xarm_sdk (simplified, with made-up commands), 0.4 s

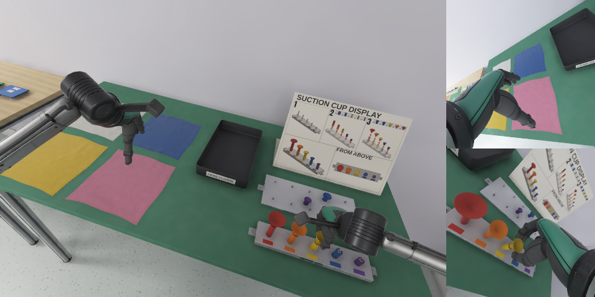R 446 -321 92, -9 -14 -99, 95 -32 -4, 31, tips 16 23 125, 24 69 125, 6 69 125, -10 41 63, -22 39 57. L 623 192 228, 0 0 -100, -100 -1 0, 96, tips 15 12 123, 21 -106 124, 4 -106 125, -13 -107 122, -28 -104 102. Base. Camera 191 21 619, 74 -11 -67, -4 -99 11
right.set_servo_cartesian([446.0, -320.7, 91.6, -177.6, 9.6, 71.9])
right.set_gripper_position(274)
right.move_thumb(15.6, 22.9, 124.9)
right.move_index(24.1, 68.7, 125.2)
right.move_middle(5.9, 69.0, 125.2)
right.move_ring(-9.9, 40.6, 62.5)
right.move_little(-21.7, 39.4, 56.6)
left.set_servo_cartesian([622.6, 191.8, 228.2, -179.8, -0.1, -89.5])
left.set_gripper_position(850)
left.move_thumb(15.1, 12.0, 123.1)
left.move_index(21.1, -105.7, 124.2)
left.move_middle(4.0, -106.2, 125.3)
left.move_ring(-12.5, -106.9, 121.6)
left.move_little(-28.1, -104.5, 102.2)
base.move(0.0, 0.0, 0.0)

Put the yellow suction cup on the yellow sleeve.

right.set_servo_cartesian([446.3, -320.7, 89.7, -177.6, 9.6, 71.9])
right.set_gripper_position(244)
right.move_thumb(15.6, 24.9, 123.9)
right.move_index(23.9, 67.7, 124.8)
right.move_middle(5.9, 67.8, 124.9)
right.move_ring(-10.0, 40.7, 63.6)
right.move_little(-21.2, 39.4, 58.2)
left.set_servo_cartesian([622.6, 191.8, 228.1, -179.8, -0.1, -89.5])
